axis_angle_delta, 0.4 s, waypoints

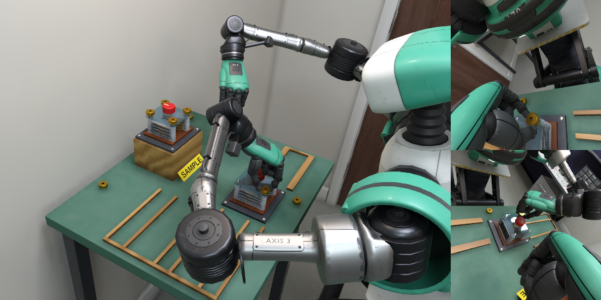R 533 -140 162, 0 0 -100, -61 79 0, 0, tips 21 44 80, 18 48 125, 6 44 74, -10 40 66, -23 39 60. L 368 10 79, -4 -3 -100, 87 49 -5, 5, tips 16 -33 124, 15 -61 125, 6 -45 62, -10 -42 56, -22 -42 51. Base. Camera 127 748 709, 36 -74 -57, -87 -48 8

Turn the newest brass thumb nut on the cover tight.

right position: 0.0 0.0 0.0; thumb: 0.0 0.0 -0.1; index: 0.0 0.1 0.0; middle: 0.0 0.0 0.0; ring: 0.0 0.0 0.0; little: 0.0 0.0 0.1
left position: 0.0 0.0 0.0; rotation: 0.86 -0.52 0.01 0.2; gripper: 0.6; thumb: 0.0 0.2 0.0; index: 0.0 -0.1 0.0; middle: 0.0 0.0 0.0; ring: 0.0 0.0 0.0; little: 0.1 0.1 0.1
base: 0.0 0.0 0.0
